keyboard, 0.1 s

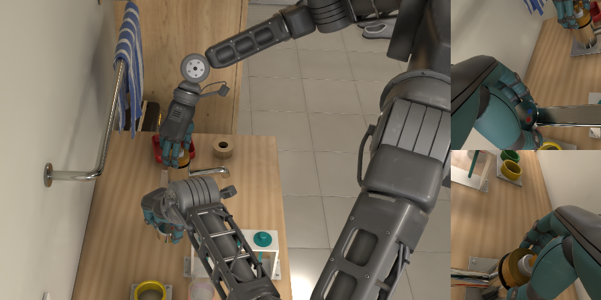R -59 1045 1093, 0 100 1, -44 1 -90, 51, tips 15 14 125, 24 80 125, 6 80 126, -10 40 66. L -66 949 774, 0 100 0, 62 0 -78, 36, tips 16 -20 124, 24 -71 125, 6 -70 125, -10 -43 56. Base. Camera 1155, 4 68 73, 100 -5 0

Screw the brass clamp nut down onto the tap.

R> q7 x8 index 0 1 0 L> x15
